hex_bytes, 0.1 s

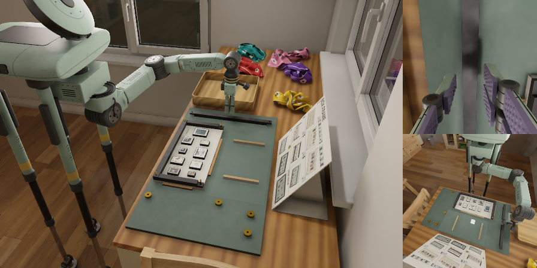R 129 842 1369, 0 100 0, -25 0 -97, 32. Base. Camera 922, -1 59 81, 100 2 0

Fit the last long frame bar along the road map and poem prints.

80080084D800800800BC9800800800
